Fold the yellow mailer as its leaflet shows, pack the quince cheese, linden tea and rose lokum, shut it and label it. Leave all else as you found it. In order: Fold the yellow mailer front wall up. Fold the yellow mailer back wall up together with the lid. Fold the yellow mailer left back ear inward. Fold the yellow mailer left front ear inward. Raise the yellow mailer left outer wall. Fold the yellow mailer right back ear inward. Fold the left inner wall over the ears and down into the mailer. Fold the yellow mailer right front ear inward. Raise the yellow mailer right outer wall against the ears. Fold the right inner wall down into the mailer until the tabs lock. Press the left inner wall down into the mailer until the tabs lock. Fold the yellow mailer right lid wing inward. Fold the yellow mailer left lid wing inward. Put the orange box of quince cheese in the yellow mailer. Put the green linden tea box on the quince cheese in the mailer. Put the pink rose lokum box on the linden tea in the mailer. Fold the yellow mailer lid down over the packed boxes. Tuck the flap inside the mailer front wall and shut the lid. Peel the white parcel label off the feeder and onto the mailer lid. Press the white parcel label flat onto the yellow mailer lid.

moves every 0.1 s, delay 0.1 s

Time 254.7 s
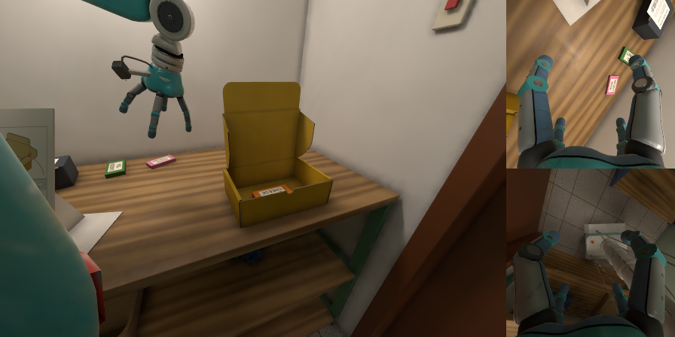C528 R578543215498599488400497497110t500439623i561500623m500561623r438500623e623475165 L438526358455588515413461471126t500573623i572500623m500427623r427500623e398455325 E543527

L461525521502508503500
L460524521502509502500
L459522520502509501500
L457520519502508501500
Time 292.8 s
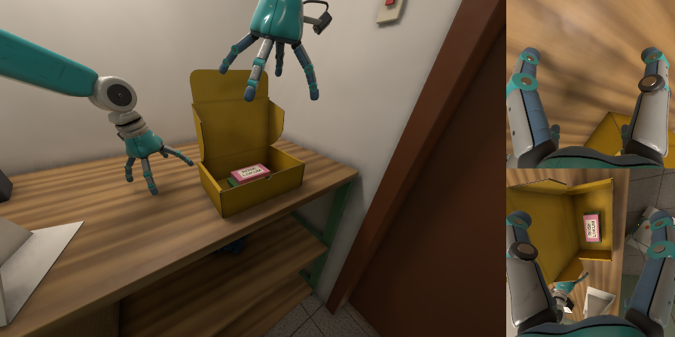C531 R503508340484595525468519407126t500409611i592500611m500592611r408500611e574463295 L434565350514598516476487596126t500585616i584500616m500415616r415500616e398479284 E498529

R472482532507494502500
R483489519505497501500
hold
R501498499501500501500
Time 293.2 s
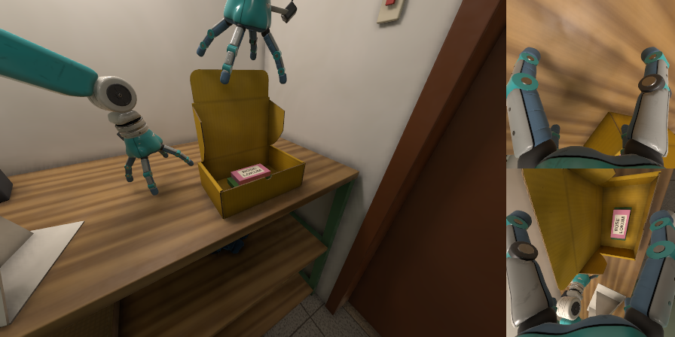C531 R494502352481593531474526407126t500409611i592500611m500592611r408500611e564462294 L434565350514598516475487596126t500585616i584500616m500415616r415500616e398478284 E498529

hold
R499500501500500500500 L502499500
R494505509498500499500 L511500504
R489512516497500498500 L521502509e522505509
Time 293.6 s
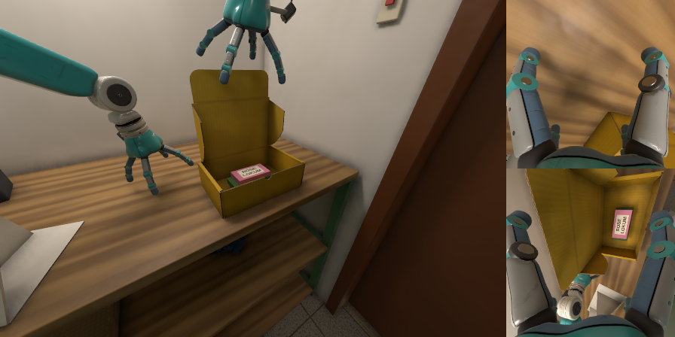C531 R493503353481593531474526407126t500409611i592500611m500592611r408500611e561462294 L435565351514598517475487596126t500585616i584500616m500415616r415500616e400479285 E498529

R491520513 L525503512
R496523505 L525502512
R505517494500500500500 L524501508
R510508484 L521501505
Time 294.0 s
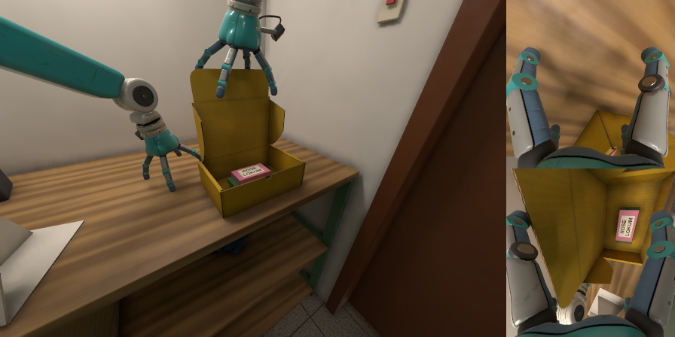C531 R490510357482594529475524406126t500409610i592500611m500592611r408500611e554466294 L444566356514598516476487596126t500585616i584500616m500415616r415500616e409482288 E498529

R514504478499500499500 L516501502
R515502475 L513501500
R515503475498500499500 L511500499
R515504475497500499500 L510500499
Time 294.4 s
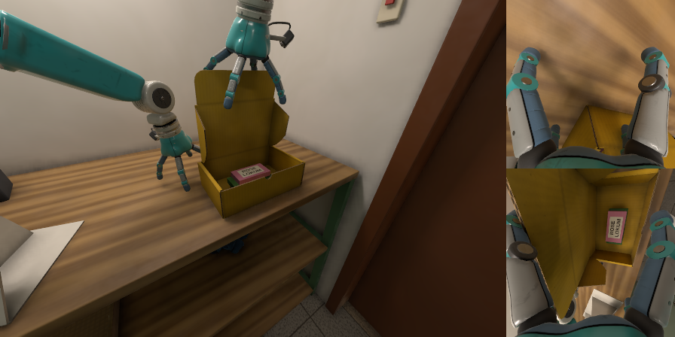C531 R496513348483594528475524406126t500408610i592500611m500592611r408500611e569467295 L453567357514598516475487596126t500585616i584500616m500415616r415500616e416485290 E498529

R515505475497500499500 L507499499
R515507475498500499500
R514509476498500499500
R514510477497500498500
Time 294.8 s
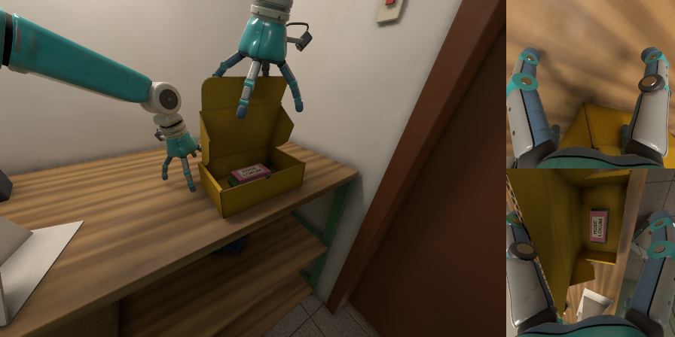C531 R502516338484595526475521405126t500408610i592500611m500592611r408500611e577467295 L455568357514598516475487596126t500585616i584500616m500415616r416500616e417485290 E498529

R513512478496500497500
R512513480495500497500
R507508487496500498500
hold
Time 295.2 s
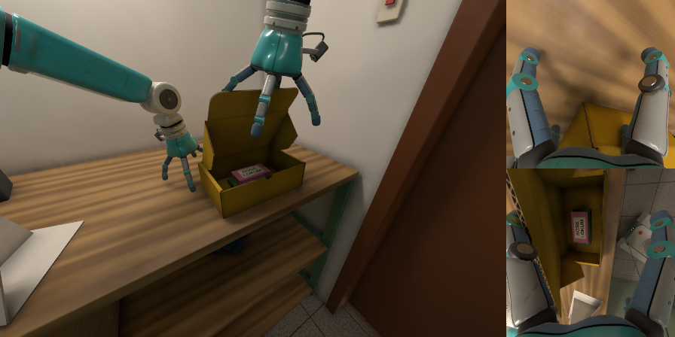C531 R508522328488597520476517404126t500408610i592500611m500592611r408500611e584470294 L455568357514598516475487596126t500585616i584500616m500415616r416500616e417485290 E498529

R500499499t500502502
hold
R501501498499500500500
R506509490496500498500
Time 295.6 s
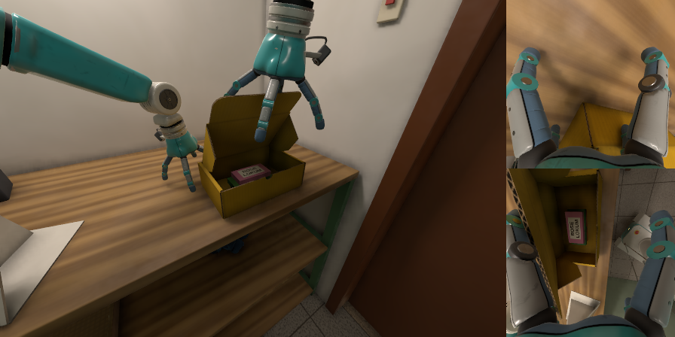C531 R508523328489597519476516404126t500408610i592500611m500592611r408500611e584470294 L455568357514598516475487596126t500585616i584500616m500415616r416500616e417485290 E498529

R511519482492500495500t500502502
R511525482488500493500
R508528486485500492500t500503501
R502527496481500489500
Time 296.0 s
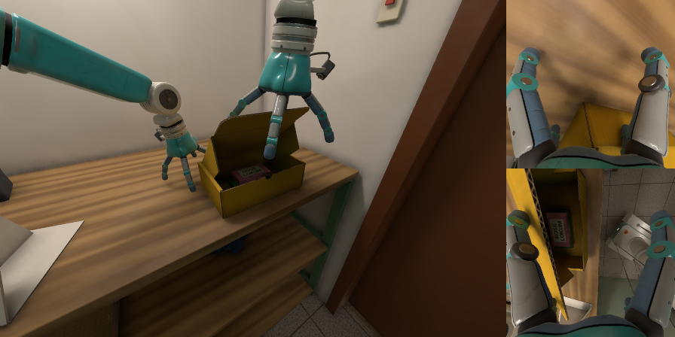C531 R513532321497600506477505403126t500408611i592500611m500592611r408500611e582475295 L455567357514598517475487596126t500585616i584500616m500415616r416500616e417485290 E498529

R496524505478499487500
R491521511483499490500
R488519516492500495500t500501501
R488518520500500500500t500500501
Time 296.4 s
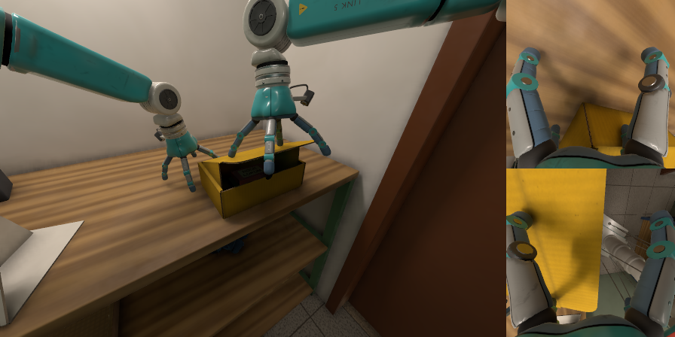C531 R511542324513597480477483404126t500410611i592500611m500592611r408500611e563481295 L455568357514598516475487596126t500585616i584500616m500415616r416500616e417485290 E498529

R487517521505500503500
R490518517509501506500
R493519511514501508500
R497520507518501511500 L502499498500500500500
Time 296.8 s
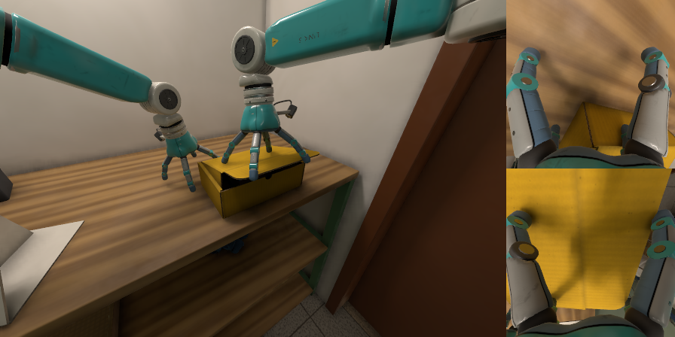C531 R506549331509599486477489403126t500409611i594500610m500594610r408500611e558484294 L455567358514598517475487596126t500585616i584500616m500415616r416500616e417485290 E498529

R500519504521501513500t500500499m500496502 Lr497500498
R501516501522501514500i497500502m500495503
R503514495519501512500t500499499i496500502 Lr496500497
R504511494517501511500 Lr496500498
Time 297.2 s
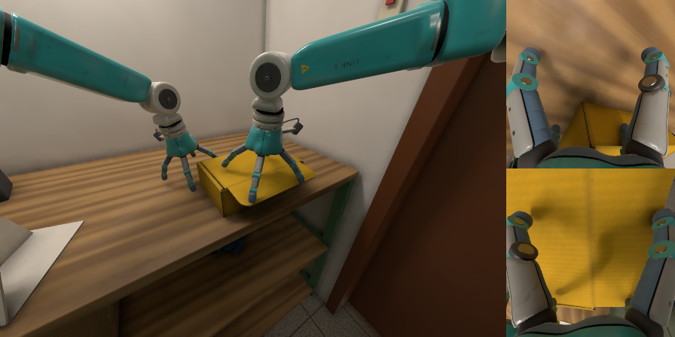C531 R505558333491598515478513403126t500409611i594500610m500592611r408500611e573487294 L455567357514598517473487596126t500585616i584500616m500415616r417500617e417485290 E498529

R504511495517501511500
R502509497516500509500 Lr498500499
R500506500513500507500 Lr501500501
R497499504 Lr502500501
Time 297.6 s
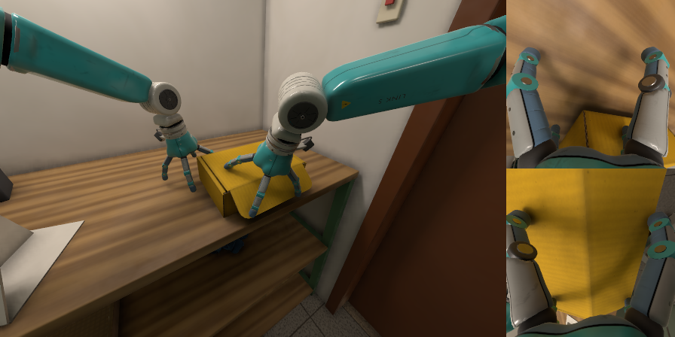C531 R506562332476590537474531409126t500408610i590500612m500592611r408500611e585492292 L455568357514598517475487596126t500585616i584500616m500415616r413500615e417485290 E498529

R495491508502501501500i502500499
R493486512497500498500
R492484512493500496500i502500499
R492484512491501494500
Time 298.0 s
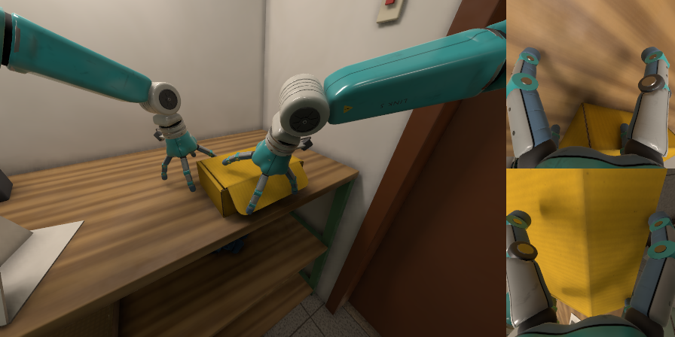C531 R504559336475589538474531409126t500408610i592500611m500592611r408500611e581490293 L455568357514598517474487596126t500585616i584500616m500415616r418500617e417485290 E498529

R492485512490501493500 Lr497500498
R492485512488500492500m500499500 Lr496500498
R492486512488500492500
R492487510493500496500m500501500 Lr495500497
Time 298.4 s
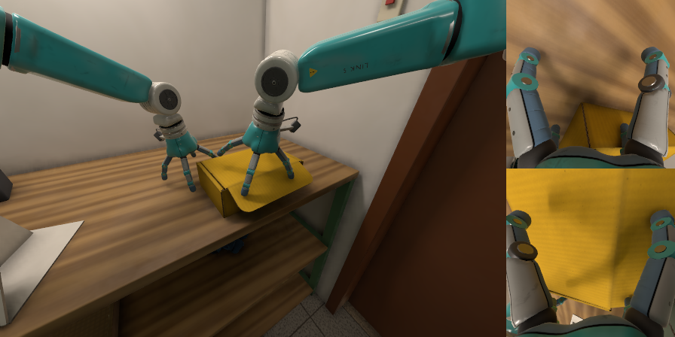C531 R501554341486597522477518404126t500408610i592500610m500590611r408500611e568485294 L455568357514598517474487596126t500585616i584500616m500415616r417500617e417485290 E498529

R492486509500500500500m500502499
R494486509505501503500m500502499
R494486509508501505500
R495486509510500506500
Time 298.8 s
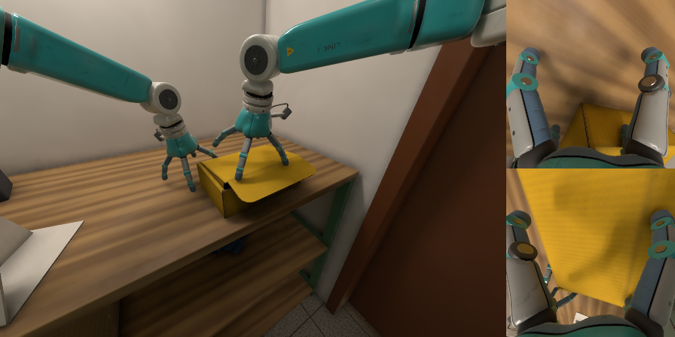C531 R498549345487597521476517404126t500408610i592500610m500592611r408500611e565484295 L455568357514598517475487596126t500585616i584500616m500415616r416500616e417485290 E498529

R496485508512500507500 Lr497500498
R497489504510500506500
R499494501
Ri499500501
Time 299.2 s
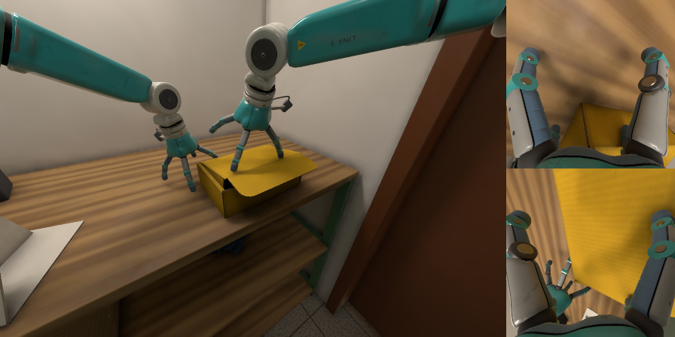C531 R496544349478591535474529408126t500408610i592500610m500592611r408500611e570482295 L455568357514598517475487596126t500585616i584500616m500415616r415500615e417485290 E498529

hold
R500499499t500499500r502500502
Rt500510508r507500506
Rt500517512r508500506 Lr499500499
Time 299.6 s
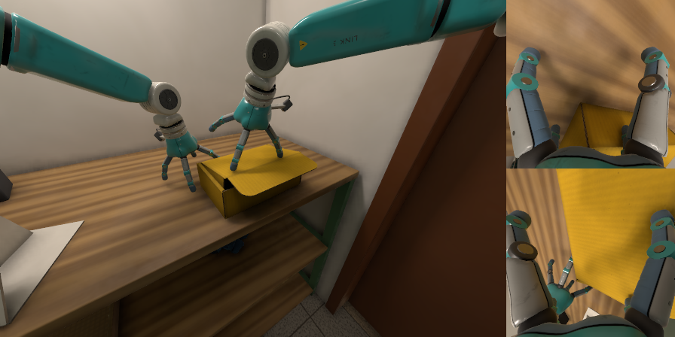C531 R495544349478591536474530408126t500408610i592500611m500592611r408500611e570482295 L455568357514598517475487596126t500585616i584500616m500415616r414500615e417485290 E498529

Rt500515510r509500506
Rr510500506 Lr499500500
Rr509500506
Rr507500504 Lr499500500
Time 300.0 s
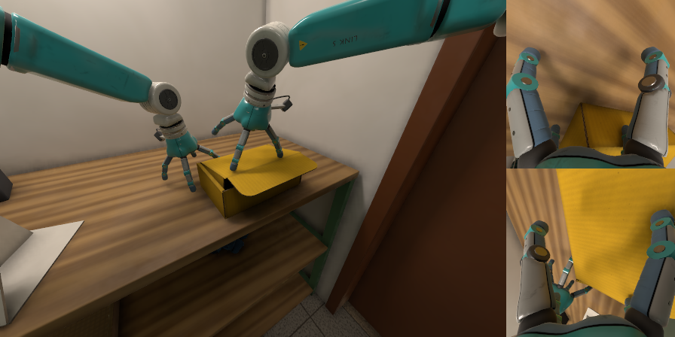C531 R495544349478591536474530408126t500424621i592500611m500592611r417500618e570482295 L455568357514598517475487596126t500585616i584500616m500415616r415500615e417485290 E498529

hold
hold
hold
R503503494494499496500 Lr500500499
